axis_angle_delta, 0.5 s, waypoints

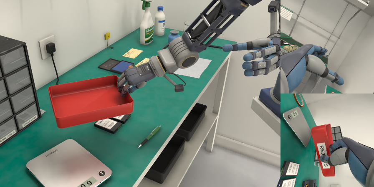R 782 -216 182, 43 -37 -82, 89 33 32, 0, tips 13 32 104, 17 44 105, 3 43 105, -11 43 103. L 618 75 425, 99 -14 -8, -15 -97 -19, 81, tips 13 10 103, 18 -89 104, 3 -89 105, -11 -90 102. Camera 949 533 669, -23 -81 -54, -96 27 1

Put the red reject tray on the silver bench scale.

right position: 9.6 2.8 -9.0; rotation: 0.01 -0.02 1.00 18.7; thumb: 0.2 1.7 -0.7; index: 0.0 -0.8 -0.3; middle: 0.1 -0.6 -0.3; ring: 0.1 -0.4 -0.2
left position: 0.0 0.0 0.0; rotation: 0.06 -0.92 0.39 0.1
